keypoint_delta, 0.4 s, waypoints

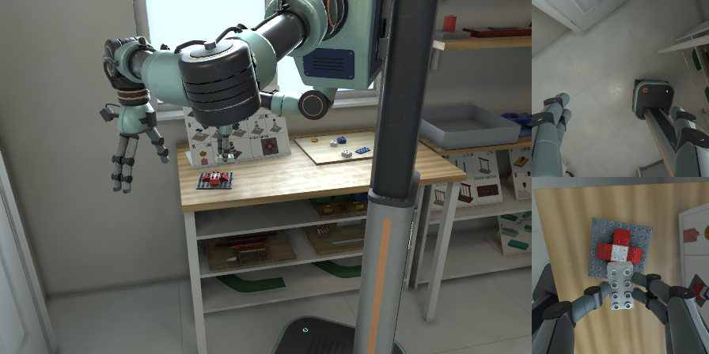R -156 611 1469, -7 100 4, -20 -5 98, 25, tips 0 -20 145, 12 22 146, -12 21 146. L -259 382 838, 0 100 0, 37 0 93, 126, tips 0 75 145, 12 -74 147, -12 -74 147. Base. Camera 717, 0 43 90, 100 1 0

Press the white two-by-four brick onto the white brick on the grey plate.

R452540498510498505526503478t500530485i500472488m500471487 L499500500 B500500500
